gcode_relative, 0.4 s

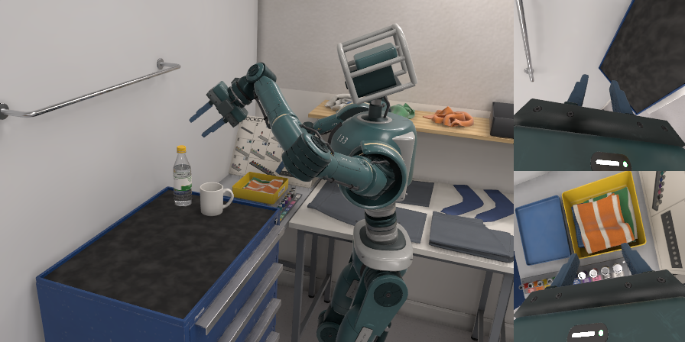R 315 -592 147, 48 -14 -87, -30 -95 -1, 77. L 510 201 566, 77 0 -64, -64 0 -77, 40. Base. Camera 240 1509 973, 8 -92 -37, -100 -10 2

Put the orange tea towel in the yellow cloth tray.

T1 G91 G1 X-49.1 Y8.5 Z-7.1 A-4.7 B-14.3 C0.9 S86.3
